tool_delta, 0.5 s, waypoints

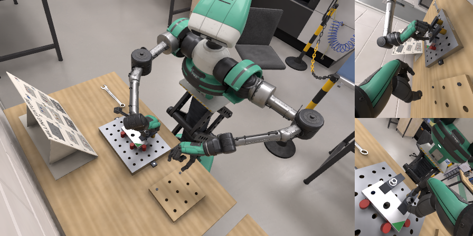R -15 877 665, 2 100 3, 55 -4 84, 15, tips 15 25 125, 16 68 126, 7 44 74, -10 41 66, -22 39 59. L 117 820 476, -42 82 -39, 86 22 -46, 32, tips 15 -14 124, 15 -79 125, 6 -44 74, -10 -40 66, -21 -39 60. Base. Camera 970, 11 75 65, 99 -14 0

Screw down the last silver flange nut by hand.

R502499501500501503492t500506500i500494500m499500500r500500500l500500500 L500500500500500500499t500499500i500500500m500500500r500500500l500500500 B500500500
